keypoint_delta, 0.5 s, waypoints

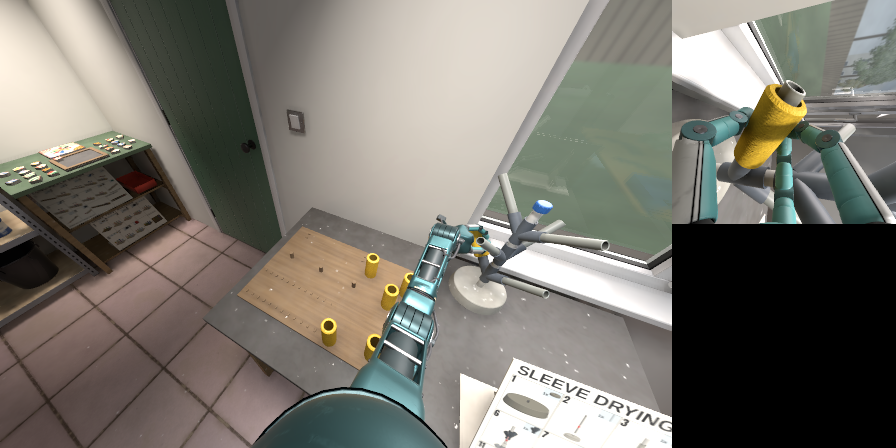R 484 539 502, 95 23 22, 31 -78 -55, 27, tips 0 -47 154, 7 4 152, -8 5 153. Base. Head 8 43. Camera 731, 0 68 73, 100 0 0

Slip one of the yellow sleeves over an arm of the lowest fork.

R500500500493516513507482489t500479499i506503500m494503500 B500500500 E500500
